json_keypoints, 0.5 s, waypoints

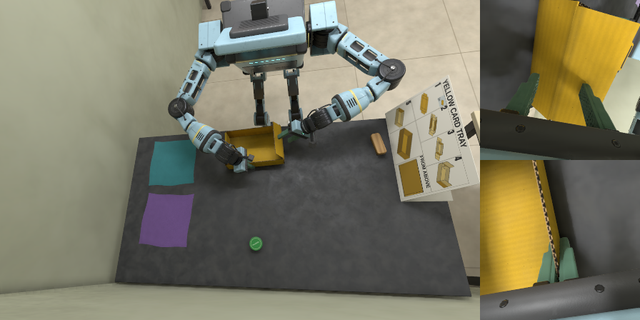R 579 -109 818, -3 40 -91, 100 5 -1, 2. L 475 58 883, 4 -74 -67, 3 -67 75, 56. Base. Camera 1021 102 2036, -36 -20 -91, -2 98 -21
{"right": {"points": [582.8, -157.5, 927.7, 568.1, -109.7, 818.1, 590.4, -108.6, 817.9]}, "left": {"points": [469.9, 146.9, 962.5, 476.3, 32.4, 910.8, 474.0, 82.9, 854.3]}, "base": [0.0, 0.0, 0.000]}

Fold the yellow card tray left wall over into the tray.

{"right": {"points": [583.0, -157.3, 915.8, 569.2, -109.5, 806.1, 589.3, -108.5, 805.9]}, "left": {"points": [472.9, 117.7, 962.0, 479.0, 7.9, 900.7, 476.1, 63.4, 848.5]}, "base": [-0.2, 0.0, 0.000]}
